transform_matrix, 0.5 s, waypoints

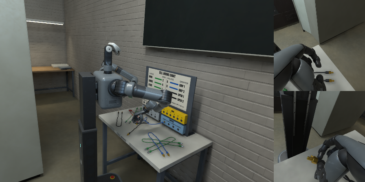R 303 -57 118, -19 -25 -95, -70 72 -5, 0, tips 17 38 107, 25 60 109, 6 44 69, -13 41 61. L 371 415 225, 23 44 -87, 97 -4 24, 8, tips 17 -29 107, 25 -63 108, 6 -44 75, -13 -41 67. Base. Camera -328 -1258 807, 43 86 -27, 90 -44 6
right matrix: -0.692 -0.696 -0.192 0.303 -0.652 0.716 -0.249 -0.057 0.311 -0.047 -0.949 0.118; gripper: 0.000; thumb: 0.017 0.038 0.107; index: 0.025 0.060 0.109; middle: 0.006 0.044 0.069; ring: -0.013 0.041 0.061
left matrix: -0.074 0.971 0.229 0.371 0.895 -0.037 0.444 0.415 0.439 0.238 -0.866 0.225; gripper: 0.008; thumb: 0.017 -0.029 0.107; index: 0.025 -0.063 0.108; middle: 0.006 -0.044 0.075; ring: -0.013 -0.041 0.067
base: 0.000 0.000 0.000

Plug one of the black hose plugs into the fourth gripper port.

right matrix: -0.278 -0.960 -0.043 0.364 -0.891 0.274 -0.362 -0.084 0.360 -0.062 -0.931 0.183; thumb: 0.019 0.049 0.101; index: 0.024 0.048 0.103; middle: 0.006 0.044 0.068; ring: -0.013 0.042 0.060
left matrix: -0.074 0.971 0.229 0.371 0.896 -0.037 0.443 0.415 0.439 0.237 -0.867 0.224; thumb: 0.018 -0.028 0.108; index: 0.025 -0.064 0.108; middle: 0.006 -0.043 0.074
